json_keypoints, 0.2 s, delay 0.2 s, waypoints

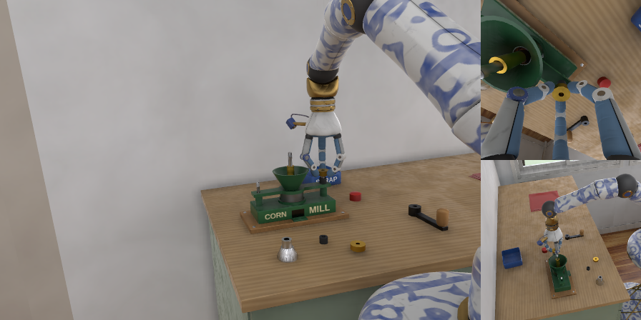R 623 6 113, 0 2 -100, 16 -99 -2, 23, tips 0 -20 147, 17 11 147, -17 9 146. Base. Camera -213 364 369, 96 -17 -23, -19 -98 -8
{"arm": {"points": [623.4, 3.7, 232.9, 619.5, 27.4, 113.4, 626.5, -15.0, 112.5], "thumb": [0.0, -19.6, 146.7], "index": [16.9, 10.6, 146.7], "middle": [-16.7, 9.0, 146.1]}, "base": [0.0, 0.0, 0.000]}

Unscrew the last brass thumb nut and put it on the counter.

{"arm": {"points": [623.6, 4.3, 233.0, 610.0, 13.1, 113.2, 636.0, 0.0, 112.9], "thumb": [0.0, -5.3, 139.9], "index": [0.2, -0.6, 137.6], "middle": [-0.7, 0.6, 137.2]}, "base": [0.1, -0.1, 0.000]}
